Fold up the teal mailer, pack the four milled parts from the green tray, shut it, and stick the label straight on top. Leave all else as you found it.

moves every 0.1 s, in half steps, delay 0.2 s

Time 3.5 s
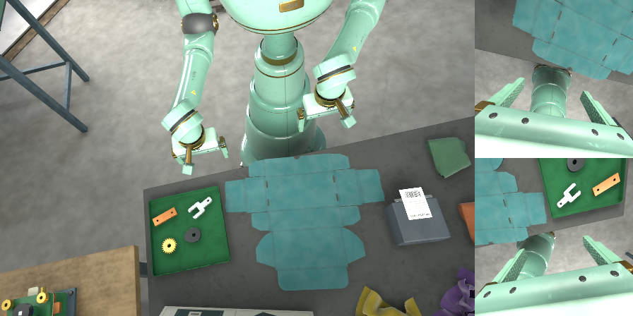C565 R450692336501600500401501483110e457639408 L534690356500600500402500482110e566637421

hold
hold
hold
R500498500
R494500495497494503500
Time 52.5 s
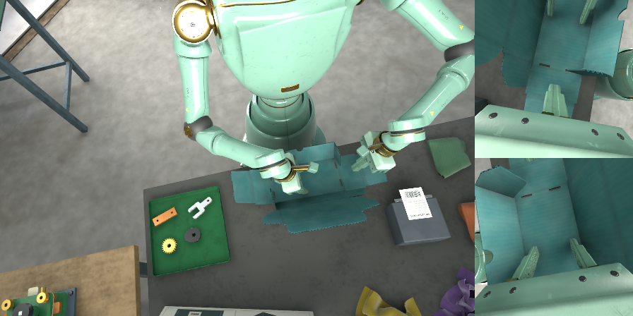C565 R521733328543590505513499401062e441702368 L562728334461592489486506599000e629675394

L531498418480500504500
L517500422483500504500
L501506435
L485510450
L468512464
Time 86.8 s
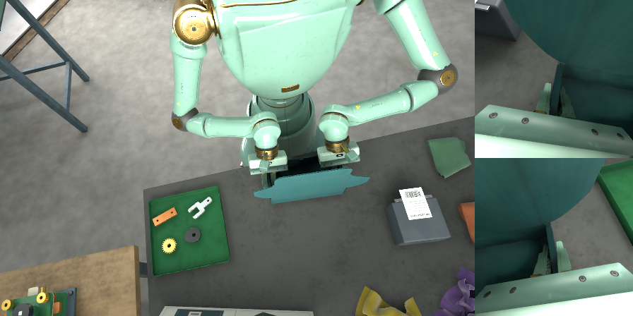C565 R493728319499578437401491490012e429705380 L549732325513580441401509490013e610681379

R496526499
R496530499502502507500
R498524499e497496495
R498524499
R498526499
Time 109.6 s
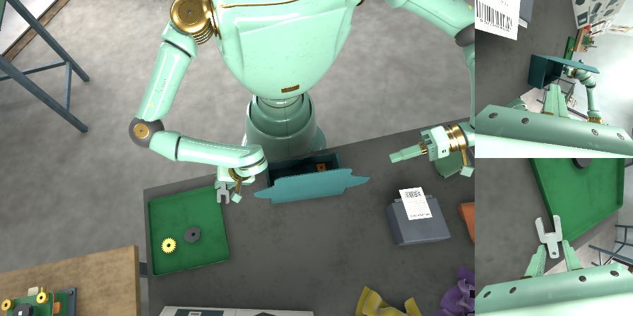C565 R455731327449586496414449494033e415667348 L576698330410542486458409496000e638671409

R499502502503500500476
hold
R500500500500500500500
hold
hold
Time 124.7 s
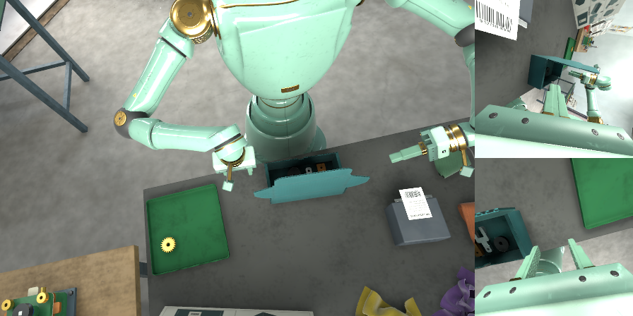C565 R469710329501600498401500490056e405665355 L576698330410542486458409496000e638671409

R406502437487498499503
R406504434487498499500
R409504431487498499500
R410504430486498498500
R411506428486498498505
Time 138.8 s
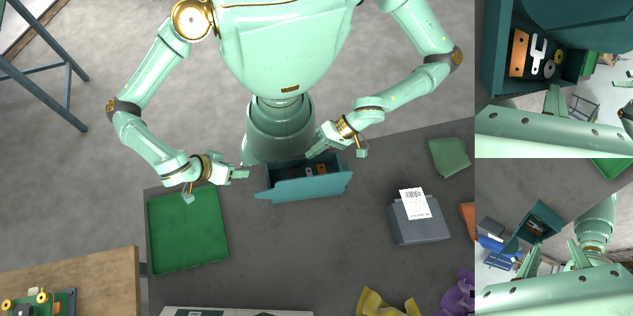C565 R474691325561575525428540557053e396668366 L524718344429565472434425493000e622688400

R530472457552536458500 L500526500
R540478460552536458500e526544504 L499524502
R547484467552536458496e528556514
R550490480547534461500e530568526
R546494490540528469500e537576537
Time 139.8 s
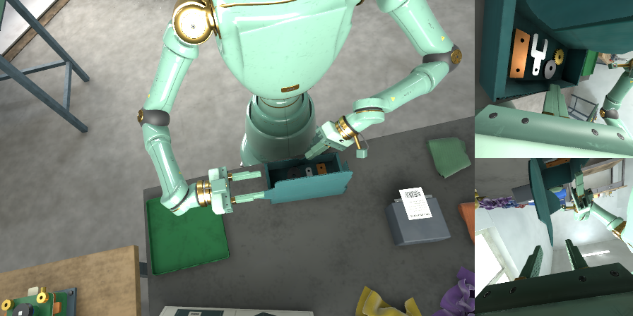C565 R490682311599501511489500599045e409689372 L524719344428563471435424494000e622688401

hold
R498500499
hold
R500500497
R500502497
R500502497
hold
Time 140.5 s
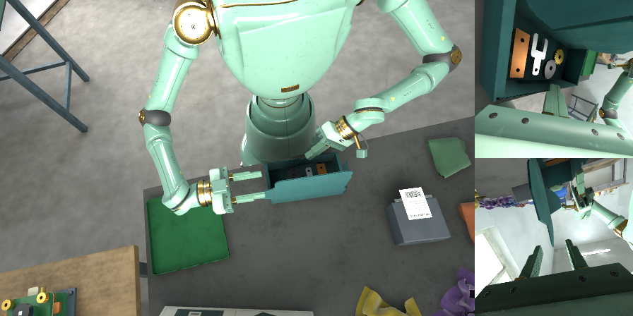C565 R490682311599500511489499599045e409690373 L524719344428563471435424494000e622688401

hold
R526500501500500500495
R551500505
R561498506500500500492
R556498506500500500492
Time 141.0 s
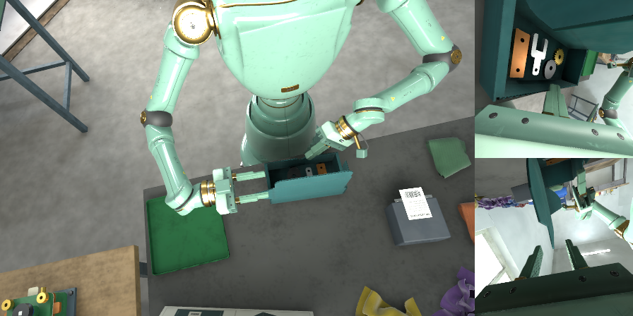C565 R494682311599500511489500599040e410691372 L524719344428564471435424494000e622688401

R533500502
R510500501500500500492
R500500500
R498500499501500498492
hold
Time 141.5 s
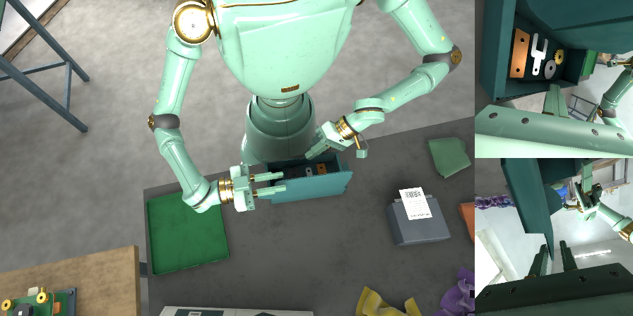C565 R504682313599500511489500599024e416693370 L524719344428563471435424494000e622688401

R498500499500500500493
hold
R501502498500500500497
R501502498
R500502500500500500497
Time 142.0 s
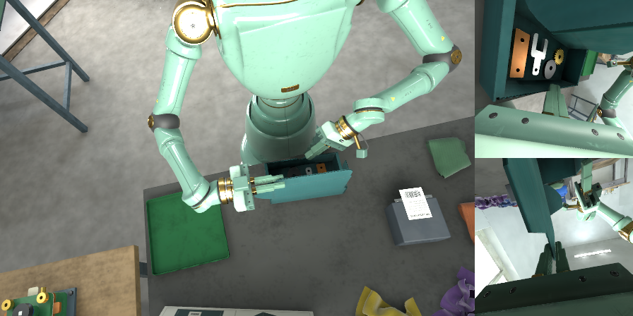C565 R504682313599500511489500599003e416693370 L524719344428563471435424494000e622688401

hold
R500502500494498500500
R499502510463498497500
R499504520430498492500
R499508523416496490500e527532526
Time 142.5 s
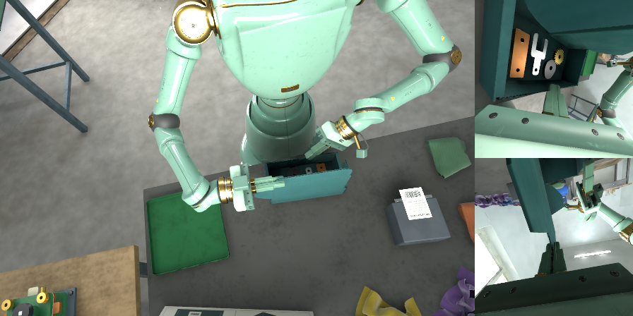C565 R504682313599500510490505599002e416693371 L524719344428563471435424494000e622688401

R499512520411496489500e534534527
R498516517409496489500e536532526
R500518516409496489500e538530523
R499520513410496488500e541528520
R499522510410494488500e542524516
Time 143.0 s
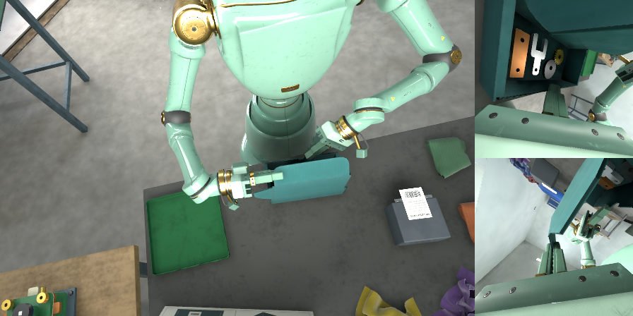C565 R503685319600501509494576565002e422702379 L524719344428563471435424494000e622688401

R500524506410494491500e543518511
R500524500410496491500e544514507
R501522496410496491500e546512503
R501522493410496491500e544510498
R501520487410498491500e545508494
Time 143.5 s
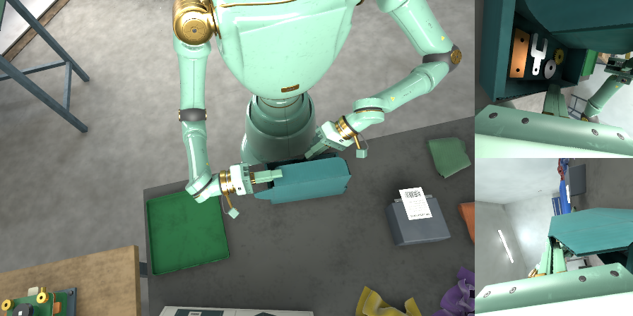C565 R503691321599500510502599487002e433708384 L524719344428563471435424494000e622688401

R502518486416500490500e542504491
R502512489447500494500e525502495
R501502496487500499510e507500498
R499488504539500504506
R498482511579500510500
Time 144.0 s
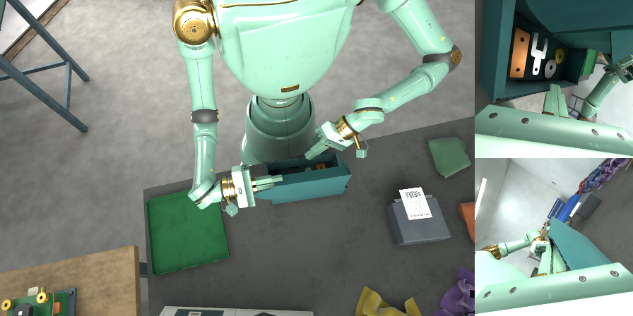C565 R503696318599500511508571430003e444710384 L524719344428563471435424494000e622688401

R498480511596502512504e452492503
R499476507600502513510e456490499
R500476500601500511500e454484489
R493476496593500509506e449480485
R461486493556500506500e448478492
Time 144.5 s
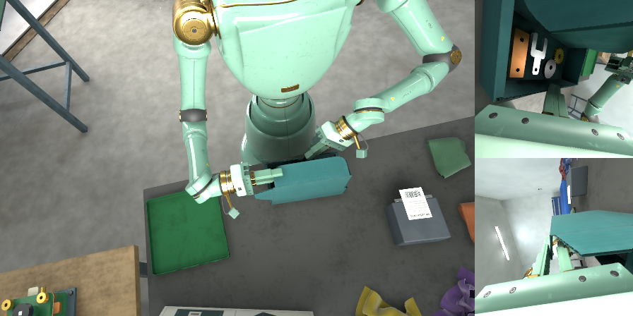C565 R503690321599500511500600499016e434708384 L524719344428563471435424494000e622688401

R431496485517500504493e450476494
R438494462488500514500e462468467
R462494437471498528494e479458436
R480522435465496534500e496462438
R487550448467498535497e506476460
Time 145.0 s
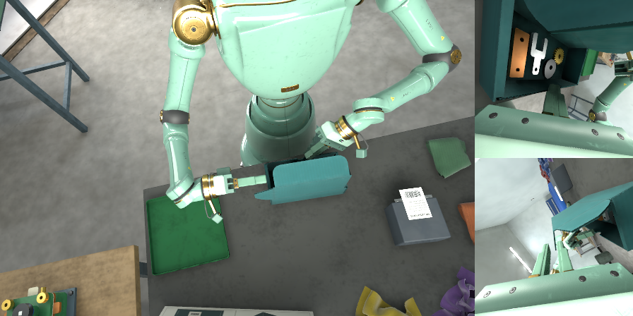C565 R491686314599508511489596526008e421701379 L524719344428563471435424494000e622688401

R491562471470498532500e507494485
R496562489474498527500e507506501
R500546497480500520500
R500528500487500512500
R500514500495500506500
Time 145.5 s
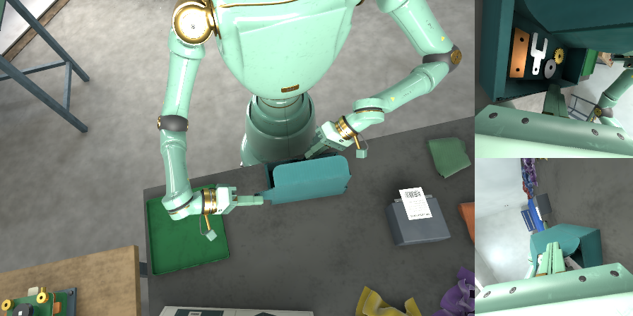C565 R488699305592538507462592499000e421696370 L524719344428563471435424494000e622688401

hold
hold
hold
R493500515
R488500532
R493502542
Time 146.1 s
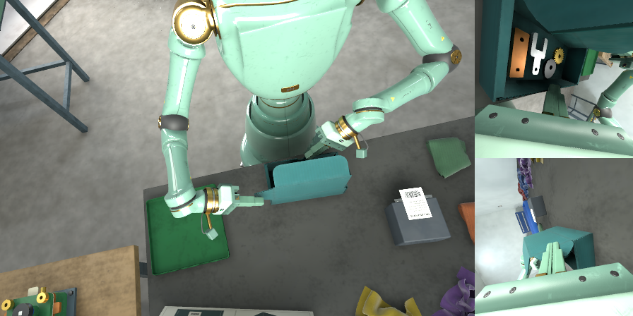C565 R489702305591542505458591495000e422697371 L524719344428563471435424494000e622688401

R500504545
R510502543e495516536
R520502541
R532504533
R540502524
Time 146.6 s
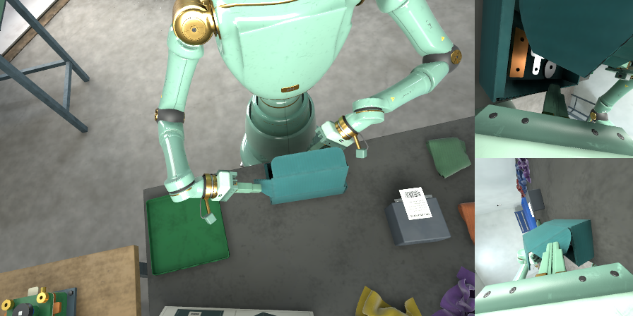C565 R488702316590542504458591495000e417700380 L524719344428563471435424494000e622688401

R538502514
R534500503
R534496495
R536496489e529506482
R530496481e530504478
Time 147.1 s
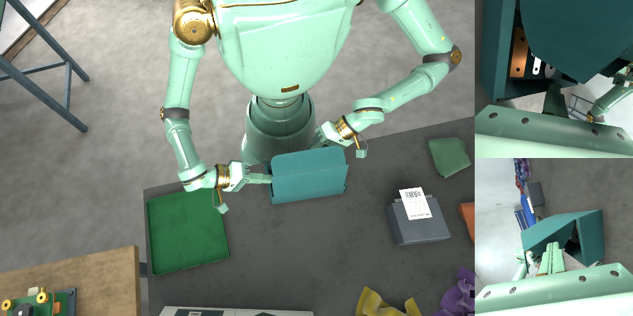C565 R496703321590542504458590496000e421703383 L524719344428564471435424494000e622688401

R525496477
R523498477
R518500476
R513500476
R507502480
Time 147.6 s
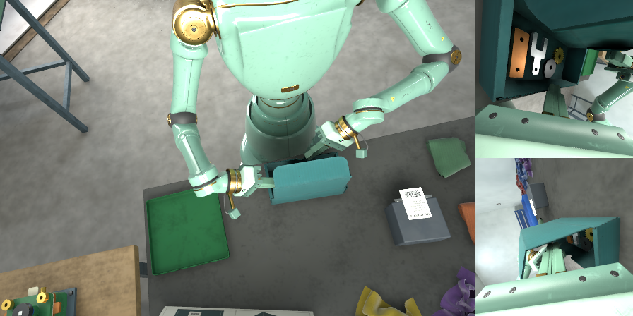C565 R504702317590542505458591496000e427703377 L524719344428563471435424494000e622689401

R503500487
R497500500
R479500524
R462502544e465508544
R453502533e464502538
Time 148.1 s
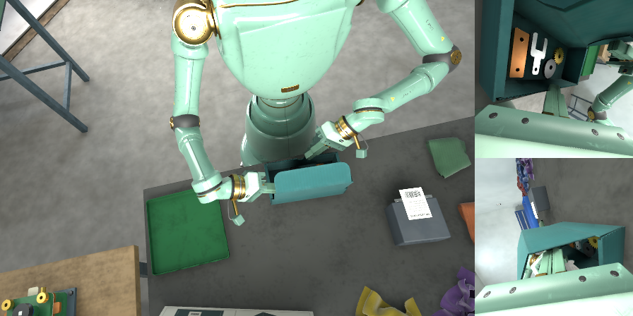C565 R506702314590542505458591495000e429703374 L524719344428563471435424494000e622689401

R450500512e466494521
R450502491
R453500475 L502516501
R467494450 L503488500
R490490433 L501452498504500493515
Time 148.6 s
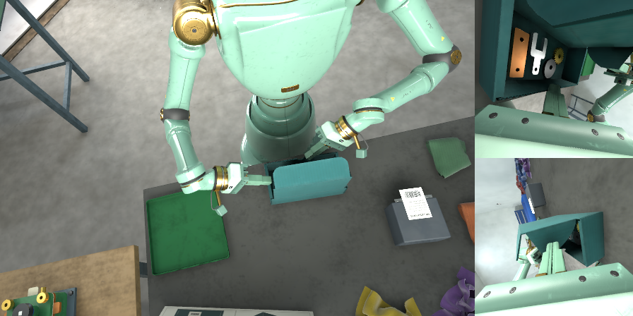C565 R493702319591542505458591495000e420702382 L524719344428563471435424494000e622689401

R527494439e540486445 L500412494504500474500
R560502459e558500458 L499392492505502454516
R575508483e559510477 L499390480506500444500
R578512502 L495394466506500444514
R550508506 L486404446505500443500
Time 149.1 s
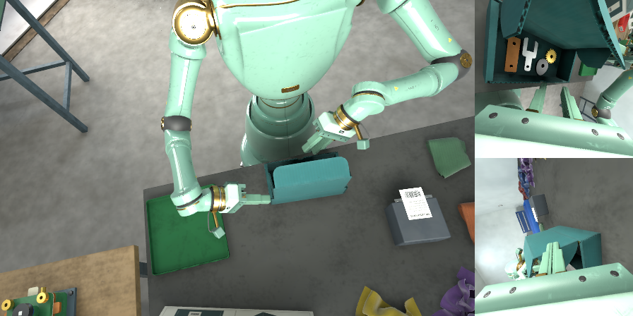C565 R495701305591542506458591495000e425698370 L524702343441576473423437492031e620678385

L480422429506500444515
R500500503 L479462423506500450500
R500500503 L484498427504500456500
L492510445502502470500
L495508466502500483500
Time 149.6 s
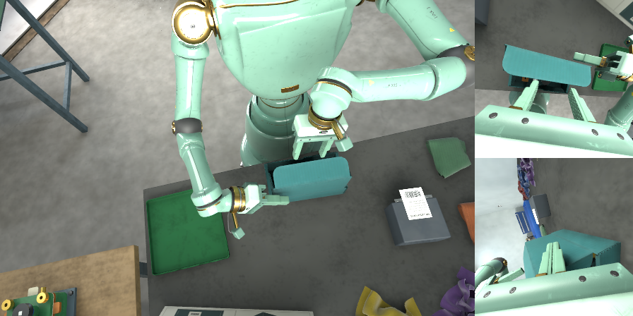C565 R506702305591542505458591496000e432700369 L520681327486597478402484489060e596641357

L499504486499500492500
L500502497
hold
hold
hold
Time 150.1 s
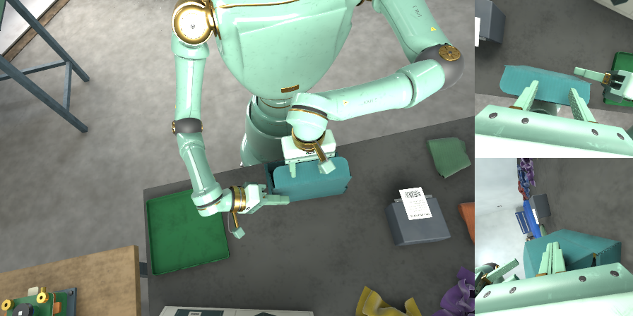C565 R506702306591542505458591496000e432700369 L518683318503598480401501489060e584636354

hold
R500500503
R502498504 L500498503
hold
hold
hold
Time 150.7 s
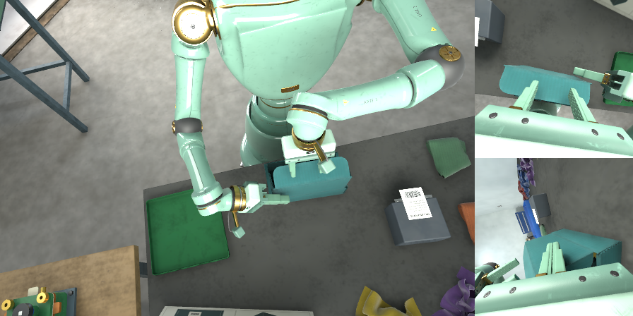C565 R506702306591542505458591496000e432700369 L518683319502598480401500490060e585636354

R500500503 L502514513
R501500508 L503528524499498502500
R500498516 L502532528497498500500
R499496520 L498530530496500499500
R497496519 L495534536493500499500e506524502
R499498520 L494542540489500498500e506530502
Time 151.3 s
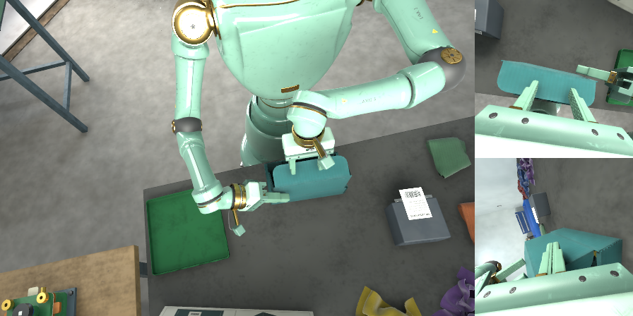C565 R506702308590542505458591496000e431701370 L519687323502598479401500489060e587639355

R497500524 L494550543486500498500
R496502529 L494554543489500498500
R498502527 L497550534491500498500
R497504524 L497542524491500498500
R496504523 L500536518491500498500
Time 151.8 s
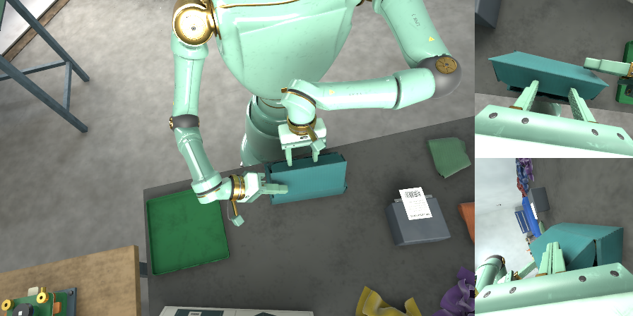C565 R505702314590542505458591495000e428703375 L517699333503595468401499488060e588646355

R497506524e500508521 L498534517491500498500
R497510524 L498532514489500498500
R499512523 L499532513489500498500
R499514520 L501532508486500498500
R499516520 L499530507486500498500e492528503
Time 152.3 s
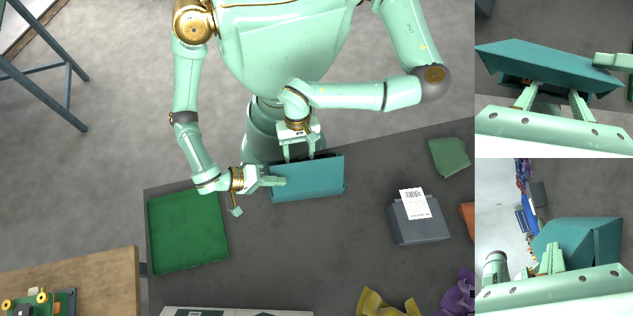C565 R505704320591542504458591495000e427705381 L516709339504591459401500489060e586652356

R499516520 L499522507490500499500e492524503
R498514517 L499516507e495516503
R498514514 L500512506497500500500
R499514513 L500508506500500500500
R499514510 L500496516516498500500
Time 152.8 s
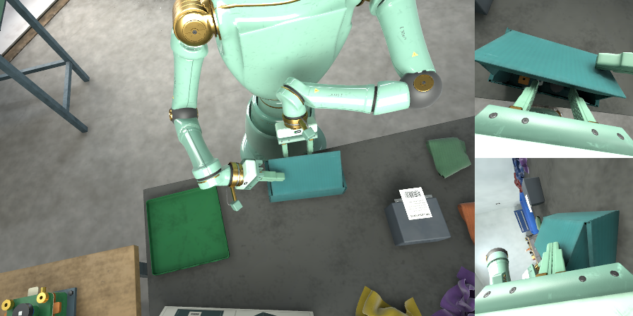C565 R504707324591542504458591496000e426707386 L516716341505587451401500489060e584658357

R499516510 L499478523530498502500
R499520510 L503454518539498504500
R499522510 L508440507537504503500
R499524510 L513446479505530491500
R499526507 L517460459470556479500e513484501
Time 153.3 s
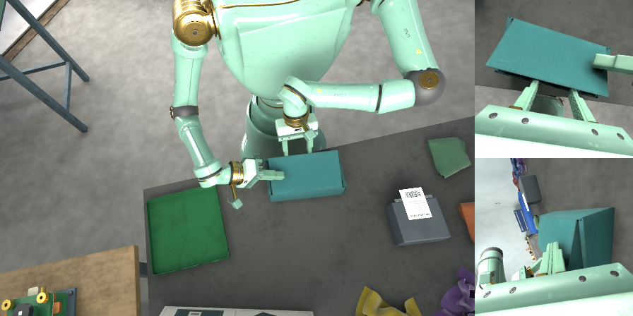C565 R504711326591542504458591496000e426708389 L516713346504595468401500489060e586654356

R499524504 L526466451454568473500e527502508
R500518503 L535470454451570474500
R499512502 L544476459451570474500
R499504502 L550480464451570474500
R490482499e492496493 L558486473450570475500e610502556
